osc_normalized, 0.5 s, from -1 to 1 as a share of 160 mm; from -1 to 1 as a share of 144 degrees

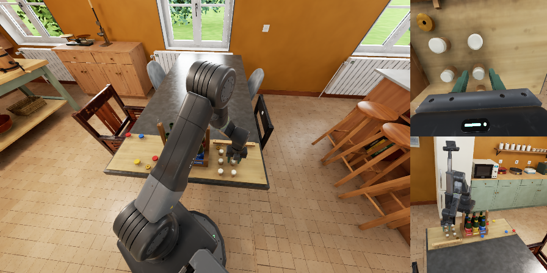R 43 -506 50, 1 0 -100, -82 -57 0, 48. Base. Head -49 48. Camera -119 -62 763, 44 -50 -74, -75 -66 0

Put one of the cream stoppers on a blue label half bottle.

[0.000, 0.000, 0.000, 0.000, 0.000, 0.000, 0.75, 0.000, 0.000, 0.000, 0.000, 0.000]
